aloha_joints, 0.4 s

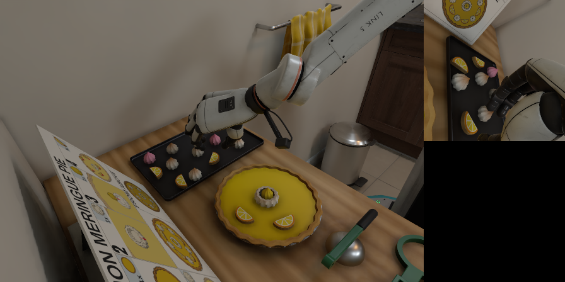R joints 37 37 92 111 -33 -105, 581 -537 922, -23 -40 -89, 69 -71 14, 41, tips 21 36 177, 30 97 179, 6 98 178, -18 98 173, -39 101 156. Torso joints 517. Camera 991 -121 1370, -56 -57 -60, -68 73 -6
[0.638, 0.637, 1.599, 1.931, -0.573, -1.841, 0.30, 0.021, 0.036, 0.177, 0.030, 0.097, 0.179, 0.006, 0.098, 0.178, -0.018, 0.098, 0.173, -0.039, 0.101, 0.156, 0.517]

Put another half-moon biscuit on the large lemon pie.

[0.695, 0.572, 1.730, 1.336, -0.310, -1.692, 0.44, 0.021, 0.027, 0.177, 0.030, 0.106, 0.178, 0.006, 0.107, 0.178, -0.018, 0.107, 0.172, -0.039, 0.111, 0.155, 0.517]
